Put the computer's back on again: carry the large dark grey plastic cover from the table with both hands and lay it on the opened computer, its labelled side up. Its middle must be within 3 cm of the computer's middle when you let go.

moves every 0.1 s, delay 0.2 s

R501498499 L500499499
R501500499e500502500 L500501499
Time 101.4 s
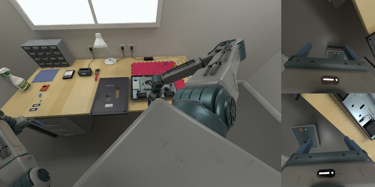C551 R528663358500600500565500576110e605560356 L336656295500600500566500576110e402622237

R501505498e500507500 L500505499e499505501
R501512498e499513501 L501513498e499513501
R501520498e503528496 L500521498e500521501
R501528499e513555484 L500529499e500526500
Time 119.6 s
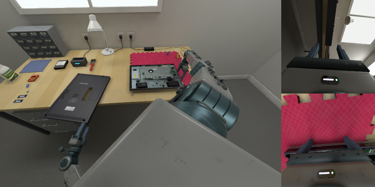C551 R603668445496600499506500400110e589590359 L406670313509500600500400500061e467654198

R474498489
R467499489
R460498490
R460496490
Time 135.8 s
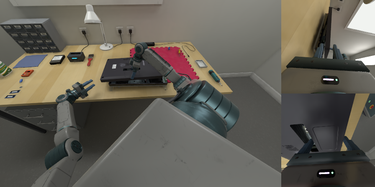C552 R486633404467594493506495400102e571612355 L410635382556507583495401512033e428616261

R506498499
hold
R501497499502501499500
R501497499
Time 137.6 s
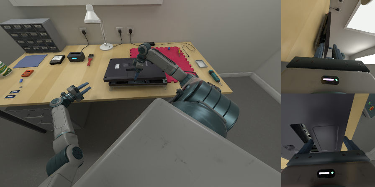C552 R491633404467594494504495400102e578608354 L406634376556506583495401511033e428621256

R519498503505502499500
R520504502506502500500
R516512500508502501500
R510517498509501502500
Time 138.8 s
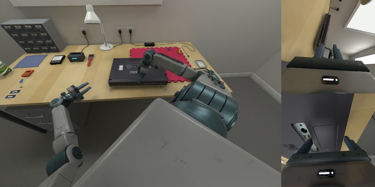C551 R498641405464593504503506400110e592599352 L406634376556506583494401511033e428621257

hold
R501489499
R498479500
R487474504
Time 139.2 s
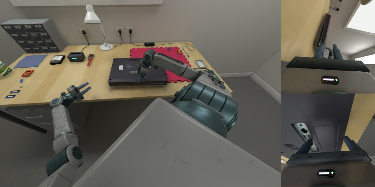C551 R498641405464593505503506400110e592599352 L406634376556506583495401511033e428621257

R473477510499500499500
R457484516499500498500
R444490520499500496500
R437493521498500493500
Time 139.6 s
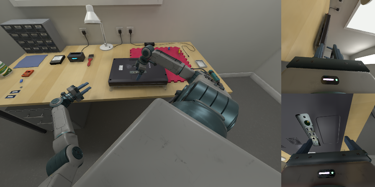C551 R493634407465593504503506400110e587601354 L406634376556506583495401511033e427621257

R434493520498499491500
R433492518498499488500
R433492517498499486500 L501498498
R433493515499500484500
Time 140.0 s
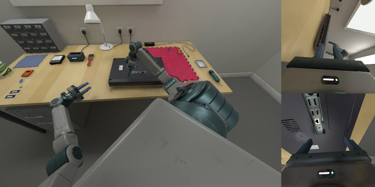C552 R472632415472596502503503400110e545619356 L406634376556506583494401511033e428621256

R434495513499500483500
R434498510500500481500
R435503507501500480500
R439511504502500481500
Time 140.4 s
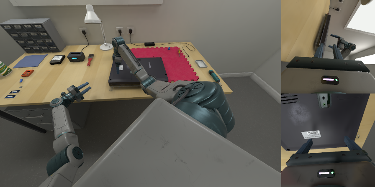C552 R454632420487599499503500400110e517615356 L407635376556506583494401511033e428621257

R445521502503500482500
R458536500503500486500
R470547498504500489500
R485547498
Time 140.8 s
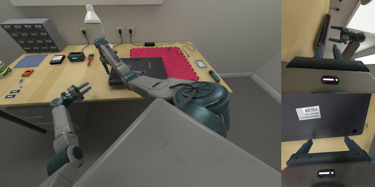C551 R435636423507600500502500400110e489601354 L407635376556506583494401511033e429621257

R495539498
R501524499502500499500
R503512498
hold
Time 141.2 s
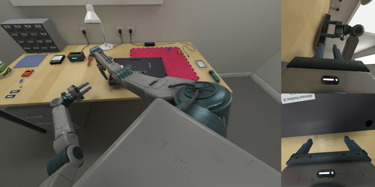C552 R430650422515599502503502400110e480594351 L407635376556506583494401511033e429621257

R501500498
hold
hold
hold
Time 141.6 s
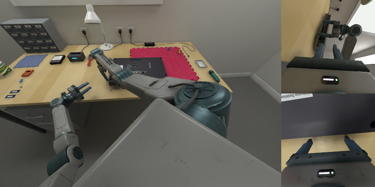C551 R430653422515599503502503400110e480595351 L407634376556506583494401511033e429621257

R507496498
R514494498
R521495498
R524496499
R525498499
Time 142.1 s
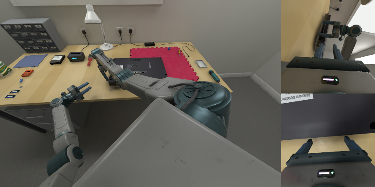C551 R432652422515599503502503400110e483599351 L407634376556506583494401511033e429621257

R531499500
R538500501 L502497498
R544500503 L506496499
R544500503 L506496500
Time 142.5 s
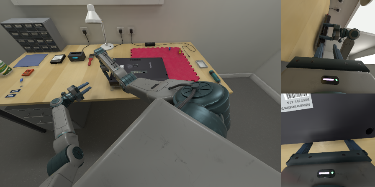C551 R438651422513599503503503400110e491606350 L408635376556506583494401511033e431621257

R542500503
R538500502
R535500501 L500498498
R535500501
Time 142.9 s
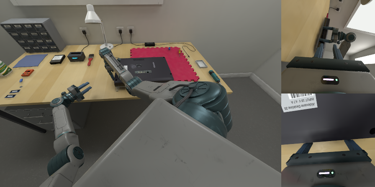C551 R446651422512599504506503400110e496611350 L408634376556506583494401511033e430621257

R537500502
R539500502
R540500503
R540500503
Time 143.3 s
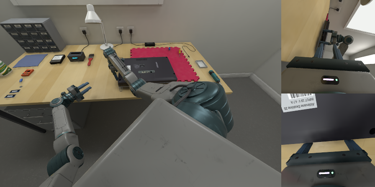C551 R454651422512599504506503400110e505616351 L407635376556506583494401511033e430621257

R538500502
R538500502
R538500502
R539500502
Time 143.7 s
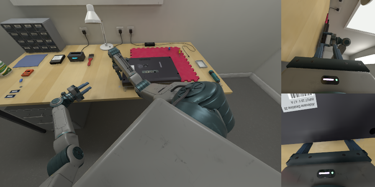C551 R462651423512599504506503400110e512619351 L407635376556506583494401511033e430621257

R538500502
R535500502
R529499502
R516499501
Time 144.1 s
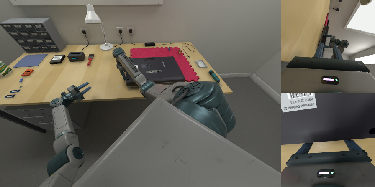C551 R471651423512599504507503400110e519621352 L407635376556506583494401511033e430621257

R501496500
R483490500503505497500
R468482499507504498500
R455474499512502500500
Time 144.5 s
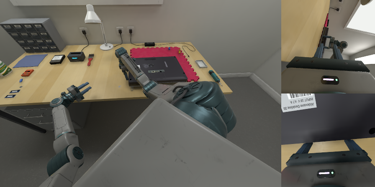C551 R473651423513599504506503400110e518620352 L407634376556506583494401511033e429621257

R451468498515501501500
R458469499515501501500
R469474499513501501500
R483483500509500500500
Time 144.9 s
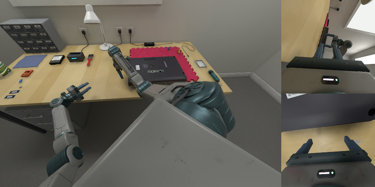C552 R461645423514598513503513401110e508619350 L406634376556506583494401511033e428621256

R494490500505500500500 L503498500
hold
hold
hold
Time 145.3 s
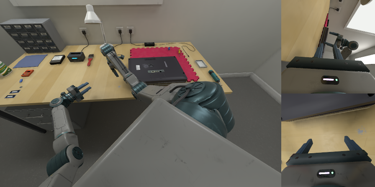C551 R454638424514596524503524403110e502619347 L407634376556506583494401511033e428621257

hold
R500498499
hold
hold
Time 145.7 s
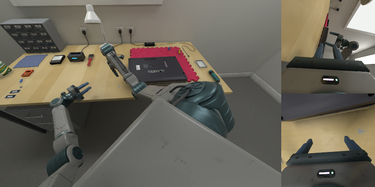C551 R454638424514596525502525403110e502619347 L407634376556506583494401511033e428621257

hold
hold
hold
hold
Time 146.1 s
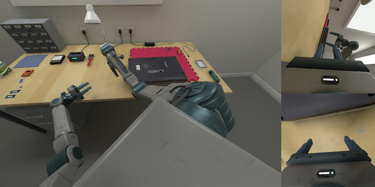C551 R454638424514596525502525403110e502619347 L407634376556506583495401511033e428621257

done
